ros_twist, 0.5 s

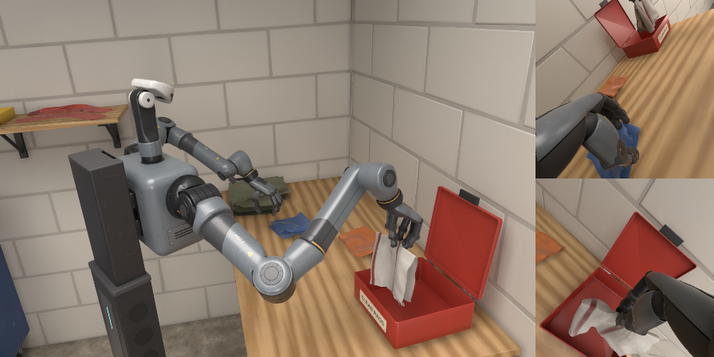R 458 -572 246, -13 6 -99, 90 -40 -14, 0, tips 16 36 124, 24 51 125, 6 52 125, -13 49 122. L 487 31 125, -1 0 -100, -54 84 0, 44, tips 17 -17 124, 26 -77 124, 6 -77 125, -15 -77 121. Base. Camera -415 -1124 844, 58 73 -37, 77 -64 -6

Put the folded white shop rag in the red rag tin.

right_twist: {linear: {x: -0.001, y: 0.002, z: -0.087}, angular: {x: 0.00, y: 0.00, z: 0.00}}
right_gripper: {position: 0.000}
right_thumb: {thumb_x: 0.000, thumb_y: 0.000, thumb_z: 0.000}
right_index: {index_x: 0.000, index_y: 0.000, index_z: 0.000}
right_middle: {middle_x: 0.000, middle_y: 0.000, middle_z: 0.000}
right_ring: {ring_x: 0.000, ring_y: 0.000, ring_z: 0.000}
left_twist: {linear: {x: 0.000, y: 0.000, z: 0.000}, angular: {x: 0.00, y: 0.00, z: 0.00}}
left_gripper: {position: 0.044}
left_thumb: {thumb_x: 0.000, thumb_y: 0.000, thumb_z: 0.000}
left_index: {index_x: 0.000, index_y: 0.000, index_z: 0.000}
left_middle: {middle_x: 0.000, middle_y: 0.000, middle_z: 0.000}
left_ring: {ring_x: 0.000, ring_y: 0.000, ring_z: 0.000}
cmd_vel: {linear: {x: 0.000, y: 0.000}, angular: {z: 0.000}}
